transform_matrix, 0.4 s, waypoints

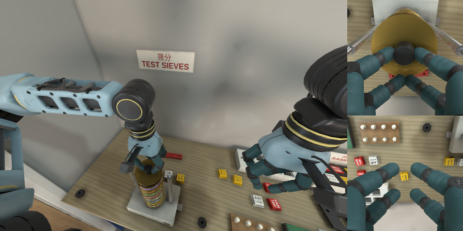R 303 -140 335, 0 0 -100, 0 100 0, 12, tips 19 -14 131, 19 14 131, -19 14 131, -19 -14 131. L 307 142 267, 0 0 -100, 0 100 0, 18, tips 18 16 131, 19 -18 132, -19 -6 127, -19 7 127. Base. Camera 137 22 601, 77 20 -61, 25 -97 0
right matrix: -1.000 -0.001 0.000 0.303 -0.001 1.000 -0.001 -0.140 0.000 -0.001 -1.000 0.335; gripper: 0.012; thumb: 0.019 -0.014 0.131; index: 0.019 0.014 0.131; middle: -0.019 0.014 0.131; ring: -0.019 -0.014 0.131
left matrix: -1.000 0.003 -0.002 0.307 0.003 1.000 -0.002 0.142 0.002 -0.002 -1.000 0.267; gripper: 0.018; thumb: 0.018 0.016 0.131; index: 0.019 -0.018 0.132; middle: -0.019 -0.006 0.127; ring: -0.019 0.007 0.127
base: 0.000 0.000 0.000

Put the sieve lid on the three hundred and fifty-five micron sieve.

right matrix: -1.000 0.004 -0.008 0.304 0.004 1.000 -0.006 -0.139 0.008 -0.006 -1.000 0.335; index: 0.019 0.014 0.130
left matrix: -1.000 -0.008 -0.002 0.306 -0.008 1.000 -0.002 0.143 0.003 -0.002 -1.000 0.257; gripper: 0.003; thumb: 0.018 0.005 0.127; index: 0.019 0.000 0.124; middle: -0.019 -0.001 0.124; ring: -0.019 0.001 0.125
